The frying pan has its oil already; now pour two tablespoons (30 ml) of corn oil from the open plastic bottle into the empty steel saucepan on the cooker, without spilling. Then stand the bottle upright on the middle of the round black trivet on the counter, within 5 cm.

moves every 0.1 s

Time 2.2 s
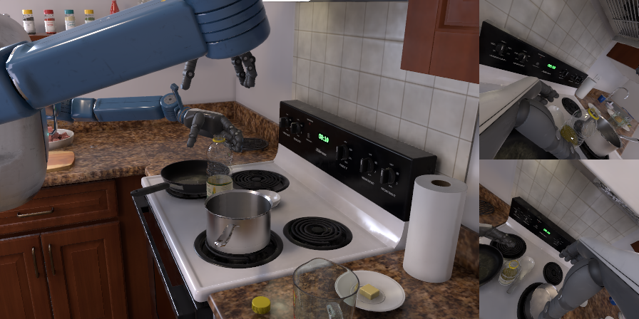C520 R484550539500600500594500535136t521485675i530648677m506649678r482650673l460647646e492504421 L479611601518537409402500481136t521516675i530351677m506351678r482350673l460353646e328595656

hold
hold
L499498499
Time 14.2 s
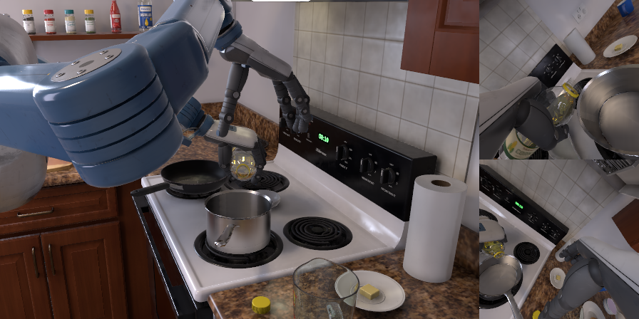C520 R510562474500600500593500536136t521484675i530648677m506649678r482650673l460647646e465527354 L506622546526595515403526503014t522460674i529421675m507429676r482414672l461397655e403594633

L498496501
hold
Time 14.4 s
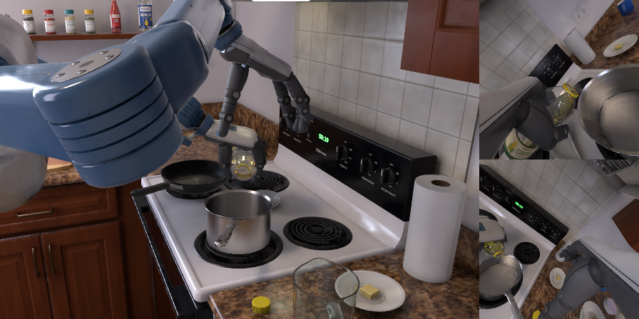C520 R510562474500600500593500536136t521484675i530648677m506649678r482650673l460647646e465527354 L506622546526595515403526503014t522460674i529421675m507429676r482414672l461397655e403594633

hold
hold
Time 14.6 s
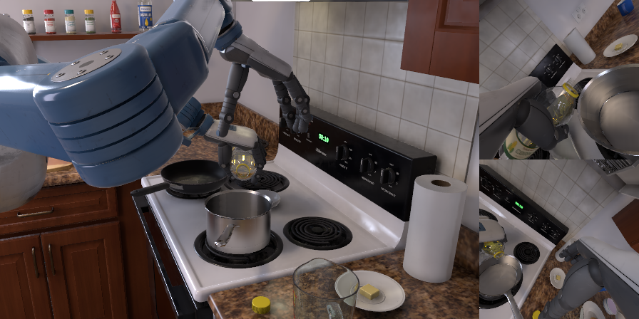C520 R510562474500600500593500536136t521484675i530648677m506649678r482650673l460647646e465527354 L506622546526595515403526503014t522460674i529421675m507429676r482414672l461397655e403594633

L498497500502500500500
hold
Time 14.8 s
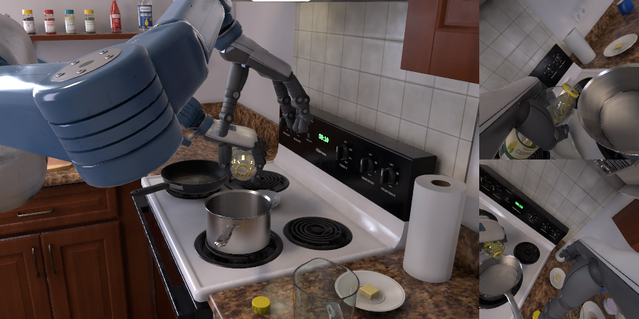C520 R510562474500600500593500536136t521484675i530648677m506649678r482650673l460647646e465527354 L506622546526595516403526503014t522460674i529421675m507429676r482414672l461397655e403594633

hold
hold
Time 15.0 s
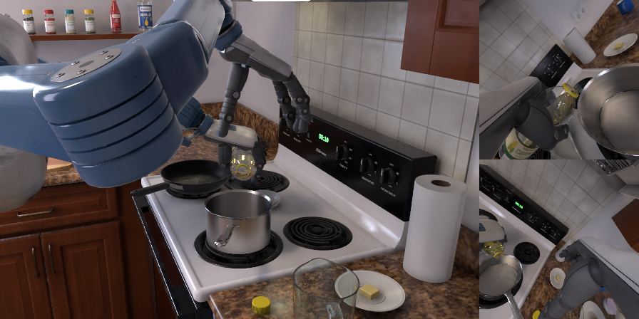C520 R510562474500600500593500536136t521484675i530648677m506649678r482650673l460647646e465527354 L506622546526595517403526503014t522460674i529421675m507429676r482414672l461397655e403594632

L498496501502500500500
L499496501503500500500
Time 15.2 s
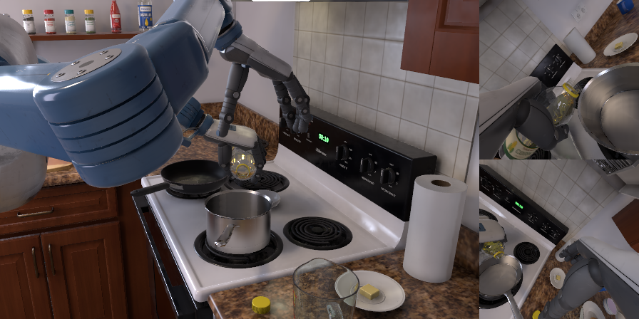C520 R510562474500600500593500536136t521484675i530648677m506649678r482650673l460647646e465527354 L506622546526595518404526504014t522460674i529421675m507429676r482414672l461397655e404593632

hold
hold
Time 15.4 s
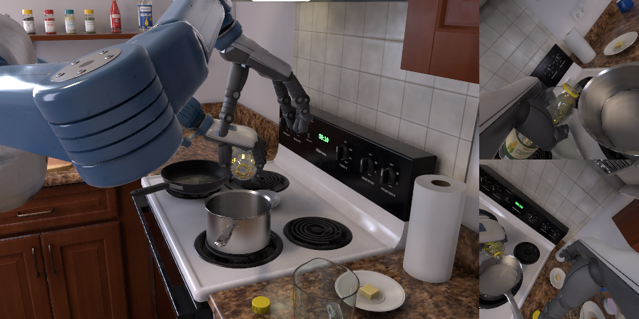C520 R510562474500600500593500536136t521484675i530648677m506649678r482650673l460647646e465527354 L506622546526595519403526504014t522460674i529421675m507429676r482414672l461397655e404593632

L498497501
hold
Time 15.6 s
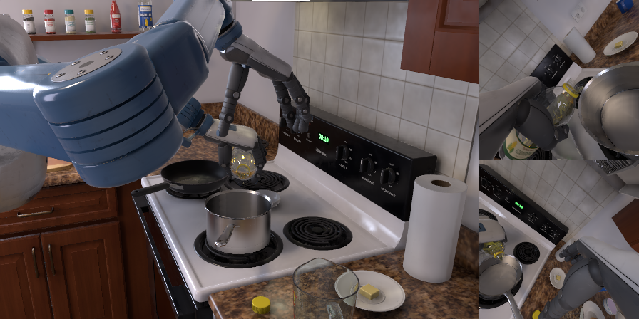C520 R510562474500600500593500536136t521484675i530648677m506649678r482650673l460647646e465527354 L506622546526595519403526504014t522460674i529421675m507429676r482414672l461397655e404593632

hold
hold
